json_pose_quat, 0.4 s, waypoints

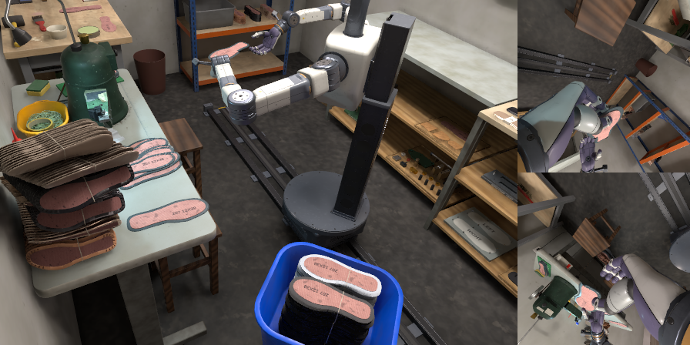R 556 -156 921, 50 87 2, 13 -5 -99, 47, tips 15 16 124, 21 78 126, 4 78 126, -13 78 122, -28 80 109. L 613 101 917, 49 -86 12, -16 5 99, 0, tips 15 -34 124, 21 -49 125, 4 -48 126, -13 -47 122, -28 -49 109. Base. Camera -267 1540 1706, 30 -70 -65, -89 -45 6
{"right": {"position": [0.556, -0.156, 0.921], "rotation": [0.675, -0.688, 0.134, -0.232], "gripper": 0.047, "thumb": [0.015, 0.016, 0.124], "index": [0.021, 0.078, 0.126], "middle": [0.004, 0.078, 0.126], "ring": [-0.013, 0.078, 0.122], "little": [-0.028, 0.080, 0.109]}, "left": {"position": [0.613, 0.101, 0.917], "rotation": [0.712, 0.649, 0.134, 0.233], "gripper": 0.000, "thumb": [0.015, -0.034, 0.124], "index": [0.021, -0.049, 0.125], "middle": [0.004, -0.048, 0.126], "ring": [-0.013, -0.047, 0.122], "little": [-0.028, -0.049, 0.109]}, "base": [0.000, 0.000, 0.000]}

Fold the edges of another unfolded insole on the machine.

{"right": {"position": [0.555, -0.155, 0.922], "ring": [-0.013, 0.077, 0.122]}, "left": {"position": [0.612, 0.102, 0.918], "rotation": [0.712, 0.648, 0.135, 0.233], "thumb": [0.016, -0.048, 0.120], "index": [0.020, -0.043, 0.123], "middle": [0.004, -0.042, 0.123], "little": [-0.028, -0.050, 0.109]}}
